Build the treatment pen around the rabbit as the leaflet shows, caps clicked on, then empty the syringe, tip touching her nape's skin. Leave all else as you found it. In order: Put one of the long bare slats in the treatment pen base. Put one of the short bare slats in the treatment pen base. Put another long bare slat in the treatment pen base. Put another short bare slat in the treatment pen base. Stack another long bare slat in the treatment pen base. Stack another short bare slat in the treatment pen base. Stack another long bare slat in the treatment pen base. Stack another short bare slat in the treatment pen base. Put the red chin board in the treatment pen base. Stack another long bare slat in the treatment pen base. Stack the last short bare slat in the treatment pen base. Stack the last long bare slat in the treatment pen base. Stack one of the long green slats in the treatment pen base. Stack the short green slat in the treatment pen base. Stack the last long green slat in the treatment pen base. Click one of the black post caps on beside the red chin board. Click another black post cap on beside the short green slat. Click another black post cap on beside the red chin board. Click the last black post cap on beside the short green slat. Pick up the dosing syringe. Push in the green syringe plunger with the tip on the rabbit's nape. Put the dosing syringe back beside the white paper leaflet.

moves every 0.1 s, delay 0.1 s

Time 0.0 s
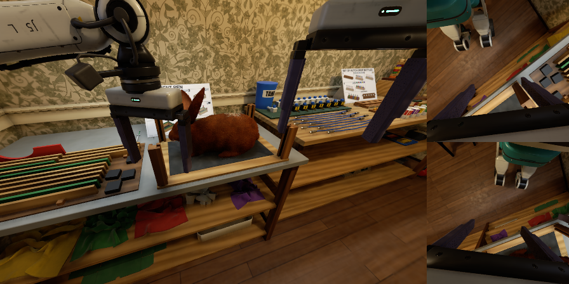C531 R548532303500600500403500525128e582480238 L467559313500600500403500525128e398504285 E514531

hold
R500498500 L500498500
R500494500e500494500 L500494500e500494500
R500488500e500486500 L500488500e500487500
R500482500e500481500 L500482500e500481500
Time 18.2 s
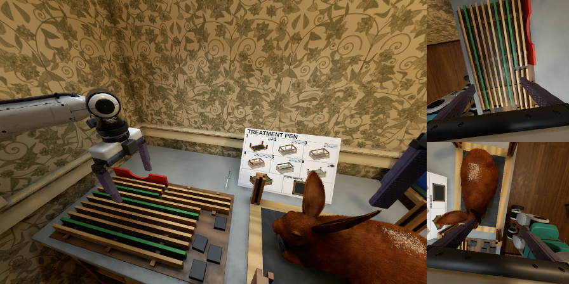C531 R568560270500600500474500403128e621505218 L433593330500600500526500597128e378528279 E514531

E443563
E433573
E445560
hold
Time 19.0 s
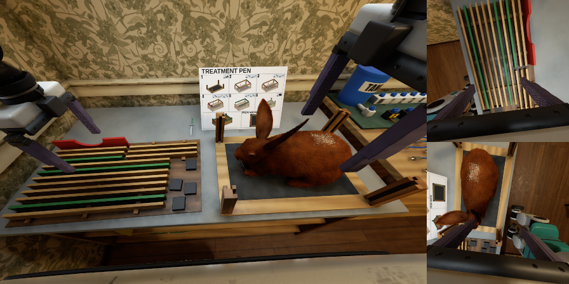C550 R551551291500600500504500400128e617496257 L404584309500600500496500600128e367520243 E497550

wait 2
L494505494500500500460
L487512487500500500460
L476521476500499500460
L468528467500499500460
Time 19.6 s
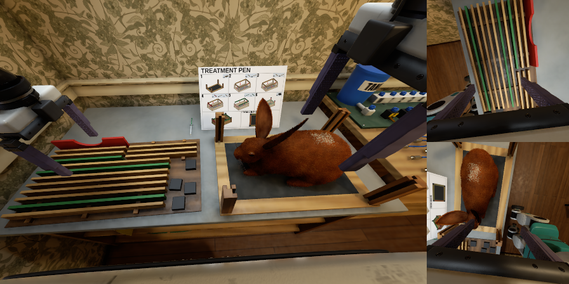C550 R551551291500600500504500400128e617496257 L402586307500600500496500600128e365522240 E497550

L463533462500499500460
L462534461500498500460
L462534462499498500460
L465535465499499500473
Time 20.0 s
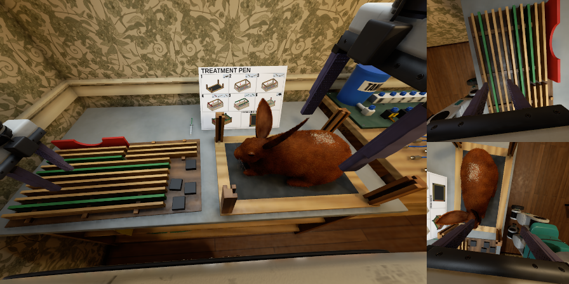C550 R551551291500600500504500400128e617496257 L388599292500600501494499600051e361536219 E497550

L473537473e505519468
L482537482e504512479
L491531491e502503492
L497523497500499501500e500497500
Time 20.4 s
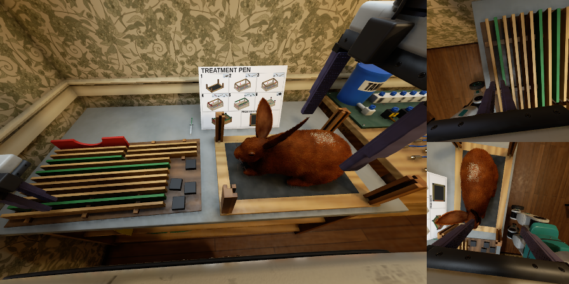C550 R551550291500600500504500400128e617496257 L374616278501600500493500600015e363544204 E497550

L499512500e499495502
hold
L500500500
hold
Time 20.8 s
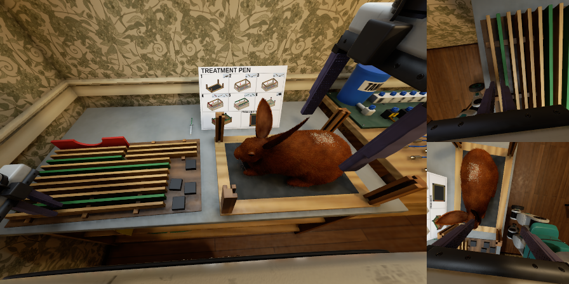C550 R551551291500600500504500400128e617496257 L373623277500600500492500600015e363543204 E497550

L500501500
L500505500
L500510500
L500513500
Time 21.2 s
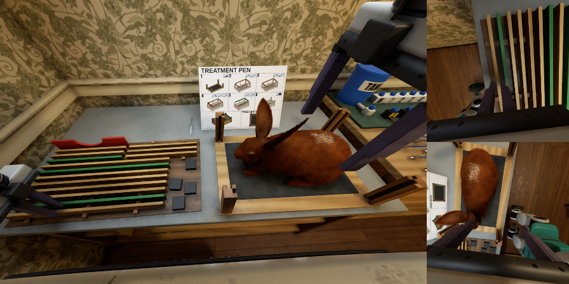C550 R551551291500600500504500400128e617496257 L373624277500600500492500600015e363543204 E497550

L500514500e499495505
L500513500e499495505
L500512500e498494504
Le500499502
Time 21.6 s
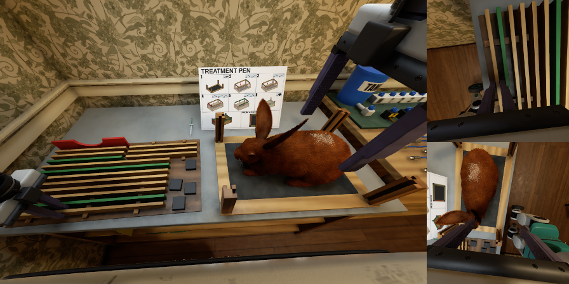C550 R551551291500600500504500400128e617496257 L373630277500600500492500600015e362542206 E497550

L500502500
hold
hold
L500500500500500500485
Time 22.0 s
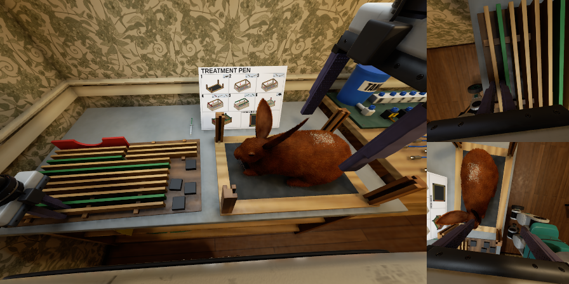C550 R551551291500600500504500400128e617496257 L373632277500600500492500600015e362541206 E497550

hold
hold
hold
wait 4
R499501500500500500460 L500491500
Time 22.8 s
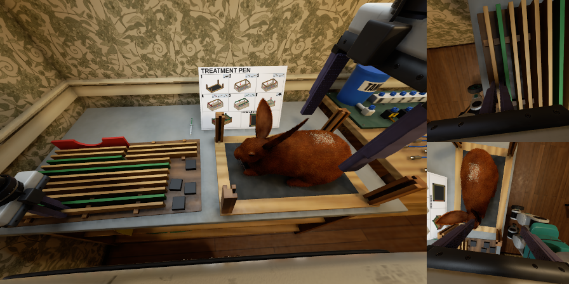C550 R551551291500600500504500400128e617496257 L373632277500600500492500600009e362541206 E497550

R497502499500500500460 L500481500
R494504498500500500460 L500466500
R491505498500500500460 L502453500
R488507497500500500460 L511449500
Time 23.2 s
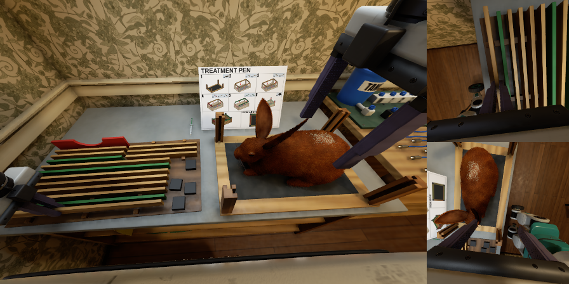C550 R550552291500600500504500400103e616496258 L373624277500600501492499600009e363542204 E497550

R484509496500500500460 L522451501500501500500
R481512496500500500460 L535456502
R479513496500500500460 L544460503499501499500
R478513495500500501474e486492509 L548462503
